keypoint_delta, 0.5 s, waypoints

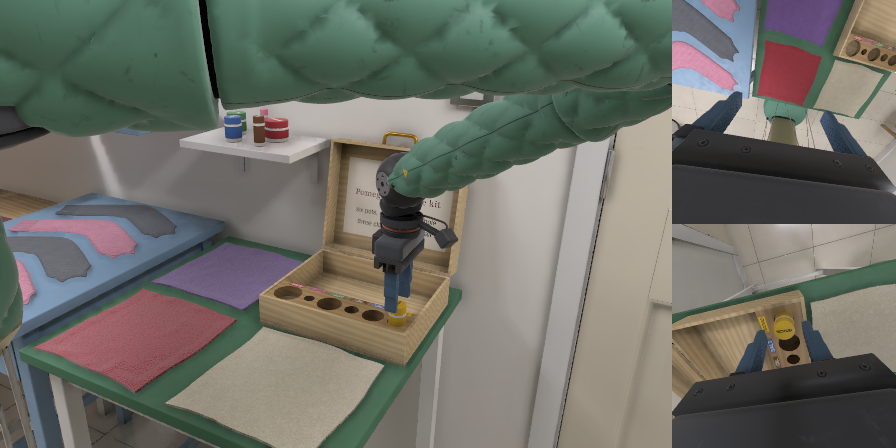R 108 468 854, 0 100 0, -46 0 -89, 49. L -355 153 964, 0 100 1, 89 0 -46, 110. Base. Camera 1337, 0 37 93, 100 -1 0

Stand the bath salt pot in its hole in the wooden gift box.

R400361573499500500499499500 L499500500 B500500500
